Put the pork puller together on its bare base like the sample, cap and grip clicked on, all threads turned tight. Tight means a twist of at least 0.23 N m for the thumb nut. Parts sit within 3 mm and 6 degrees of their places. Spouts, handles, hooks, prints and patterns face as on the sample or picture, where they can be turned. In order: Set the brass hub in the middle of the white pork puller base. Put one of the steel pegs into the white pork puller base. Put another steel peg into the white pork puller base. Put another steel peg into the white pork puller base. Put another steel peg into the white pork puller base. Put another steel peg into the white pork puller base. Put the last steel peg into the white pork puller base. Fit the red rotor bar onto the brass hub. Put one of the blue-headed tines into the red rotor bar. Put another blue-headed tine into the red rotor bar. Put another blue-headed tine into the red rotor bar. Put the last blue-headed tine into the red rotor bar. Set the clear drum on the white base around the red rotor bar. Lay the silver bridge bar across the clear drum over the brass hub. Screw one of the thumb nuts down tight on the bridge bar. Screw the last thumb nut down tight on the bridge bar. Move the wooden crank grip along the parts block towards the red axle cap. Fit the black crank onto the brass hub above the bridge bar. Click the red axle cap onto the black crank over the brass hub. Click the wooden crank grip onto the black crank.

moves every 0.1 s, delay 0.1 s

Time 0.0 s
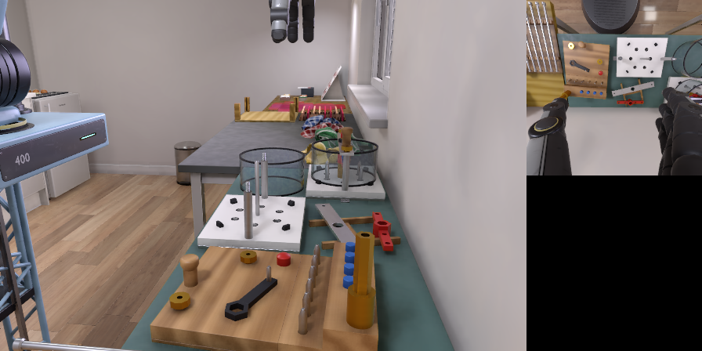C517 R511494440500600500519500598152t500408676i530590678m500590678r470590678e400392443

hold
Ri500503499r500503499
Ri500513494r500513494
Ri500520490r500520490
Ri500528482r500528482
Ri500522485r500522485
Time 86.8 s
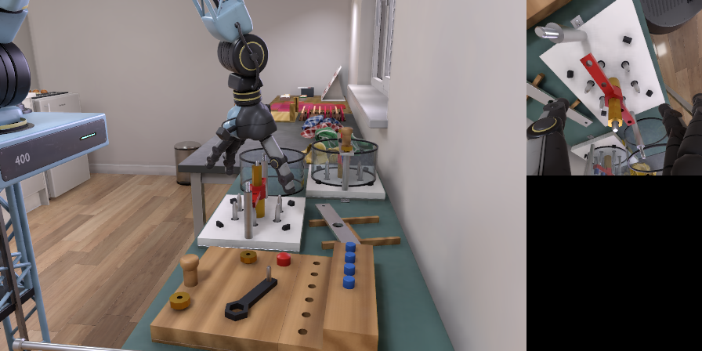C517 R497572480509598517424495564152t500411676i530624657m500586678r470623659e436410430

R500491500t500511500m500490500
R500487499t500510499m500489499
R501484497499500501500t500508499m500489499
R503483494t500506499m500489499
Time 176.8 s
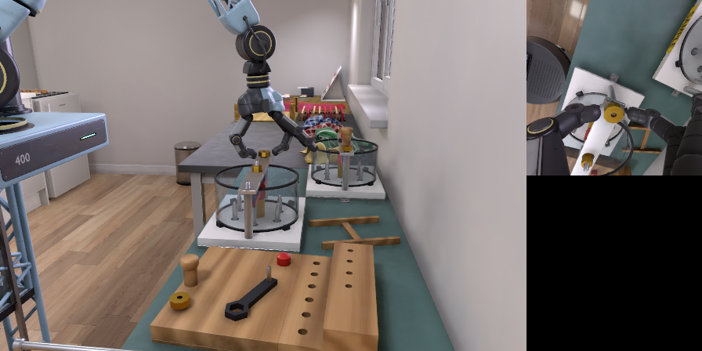C517 R501568511507600503591492540039t500467658i530624657m500530660r470624657e428409484

R500500500501453500500
R500500500500453500500
R499500500500454500500
R499500499500454501500
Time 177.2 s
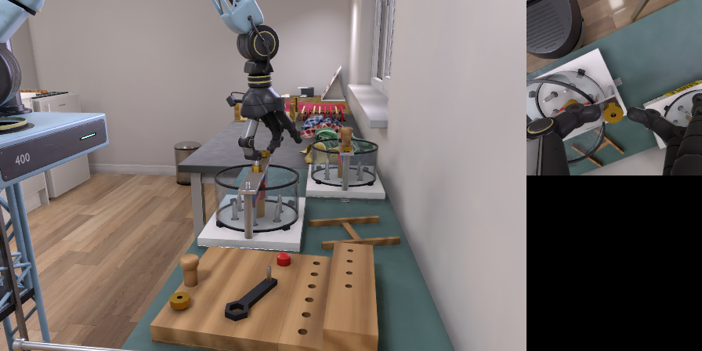C517 R501568512504600506542493590039t500467658i530624657m500530660r470625656e434409473

R500500499500453501500
R500500500501453500500
R500500500501452500500
R499500499500451500500
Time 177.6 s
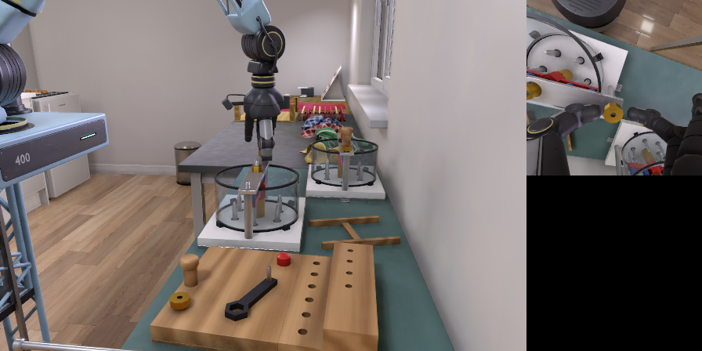C517 R501568511498600507471493595039t500467658i530624657m500530660r470625656e440412462

R500500499500450500500e512507483
R500500500500450500500t500502500m500499500
R500500500500449500500t500505500m500495500
R500500499500449500500t500509500m500492500
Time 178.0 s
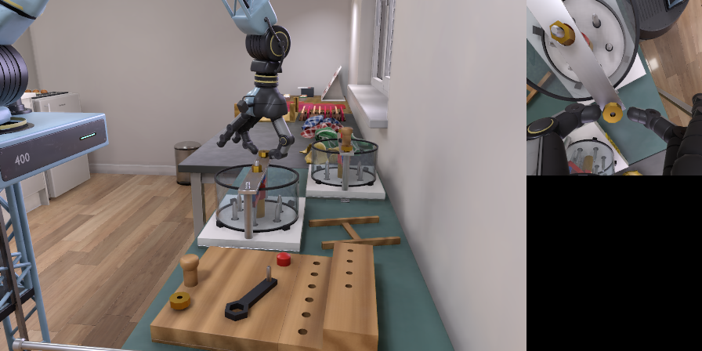C517 R500568511494600504412493548037t500469658i530624657m500529660r470625656e446415455

R500500499500456500500t500511500m500489500
R500500500500466500500t500500499m500498499r500499501
R500500501500480500500t500502497i500495504m500495496r500494505
Rt500506495i500493506m500488492r500493506
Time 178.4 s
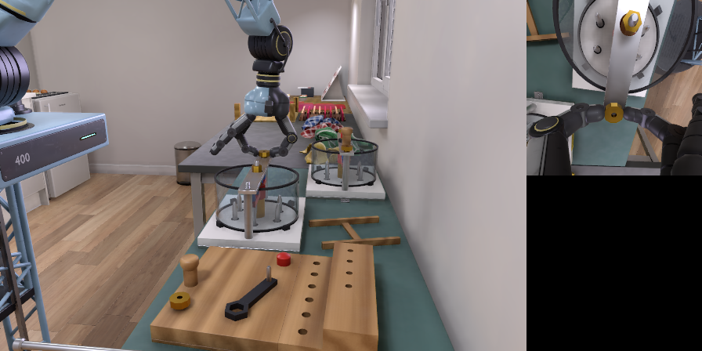C517 R501568511493600500400493497027t500473657i530624658m500523659r470624658e450419449

Rt500509495i500492506m500485492r500493506
Rt500511496i500492506m500483493r500492506
Rt500512496i500492506m500482492r500492506
R499499500500511500500t500517493i500492505m500475487r500492506
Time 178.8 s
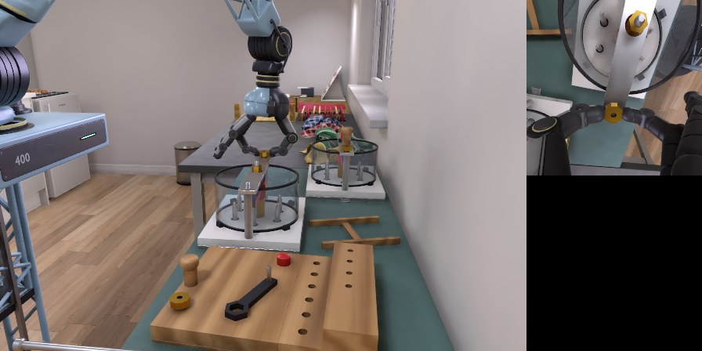C517 R501568511493600500400493497023t500475656i530614665m500521659r470614665e450419450

R499500500500524500500t500517492i500492505m500474485r500492505
R499500500500536500500t500518492i500492505m500473485r500492505
R499500501500546500500i500492505r500492505
R499500501500551500500i500492504r500492505
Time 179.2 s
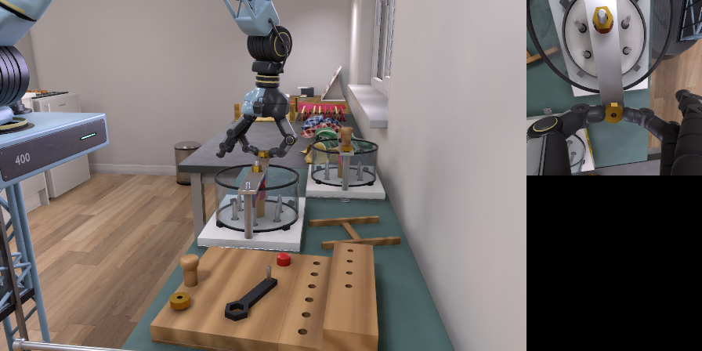C517 R501568511494600504412493547022t500475657i530605671m500521659r470605671e446416454

R499500501500551501500i500491504r500492504
R500500501500551501500i500493504m500474485r500495502
R500500501500550500500
R500500501500550500500t500517492m500474486r500497501e484492524
